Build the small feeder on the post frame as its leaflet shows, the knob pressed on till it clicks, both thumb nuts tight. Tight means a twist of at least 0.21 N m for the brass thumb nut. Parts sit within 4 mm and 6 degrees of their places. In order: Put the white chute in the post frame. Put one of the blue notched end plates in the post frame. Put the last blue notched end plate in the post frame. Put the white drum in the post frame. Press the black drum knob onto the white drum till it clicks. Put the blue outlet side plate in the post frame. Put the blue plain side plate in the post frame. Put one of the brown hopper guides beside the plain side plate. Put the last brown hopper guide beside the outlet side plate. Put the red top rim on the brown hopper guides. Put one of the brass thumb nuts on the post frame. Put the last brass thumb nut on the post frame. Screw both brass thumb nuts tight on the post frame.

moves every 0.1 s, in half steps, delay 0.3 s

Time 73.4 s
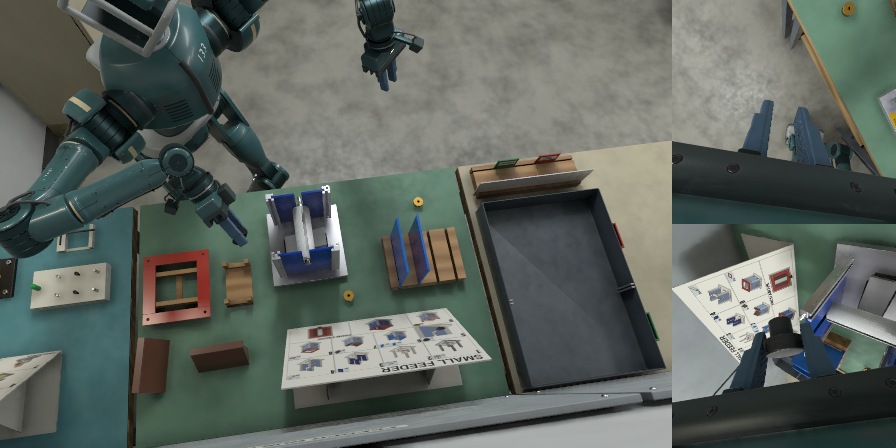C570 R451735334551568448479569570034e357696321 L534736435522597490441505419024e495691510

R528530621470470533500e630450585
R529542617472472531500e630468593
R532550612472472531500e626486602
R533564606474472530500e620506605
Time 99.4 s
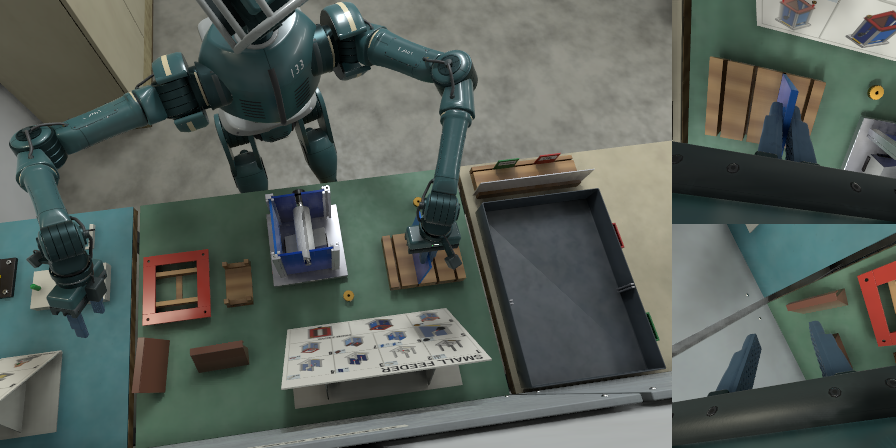C570 R376734285490585449510552585052e343712372 L555760328503598481401500485006e564701413

L429402521503498500500
L419408522e462446506
L410418522500498500500
L403422523
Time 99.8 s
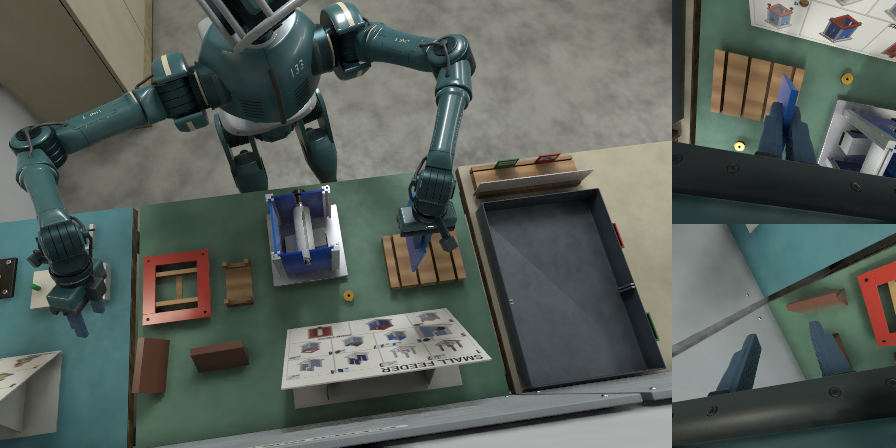C570 R376733285490585449510552585052e343712372 L546738331503598481401500486006e560692415

L398430523
L398438523501498501500
L393450522
L398464517
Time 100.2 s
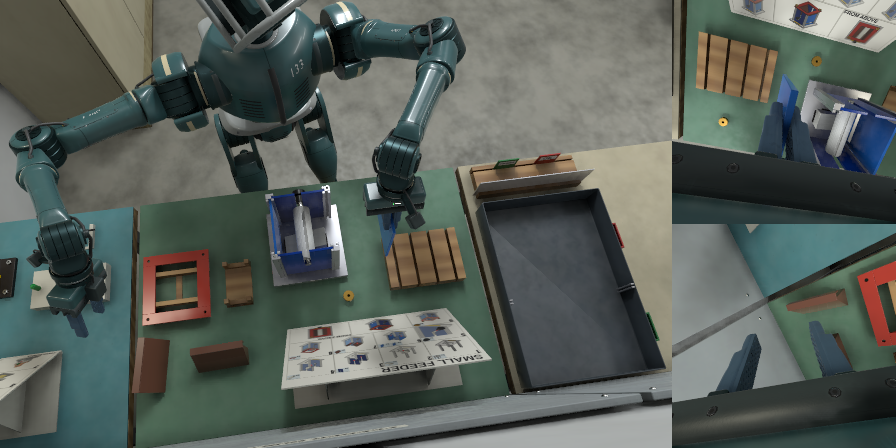C570 R376733285490585449510552585052e343712372 L527721336503598481401500484006e552681416

L415484515
L440504510
L469524505
L489534503
